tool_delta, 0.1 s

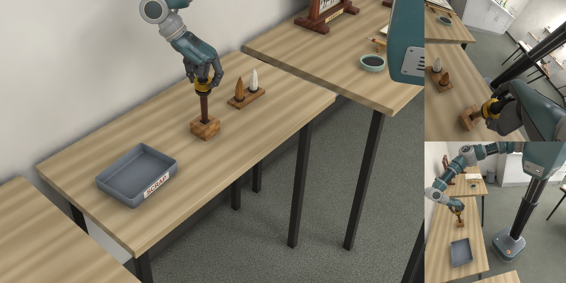R -43 716 1090, 1 100 -1, 94 -1 -33, 38, tips 15 20 124, 24 73 125, 6 74 125, -10 43 56, -22 42 50. Base. Camera 892, -2 65 76, 100 3 0

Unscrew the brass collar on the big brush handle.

R501499500501501494485t502530491i498486497m499485495r500500500l501499501 B500500500
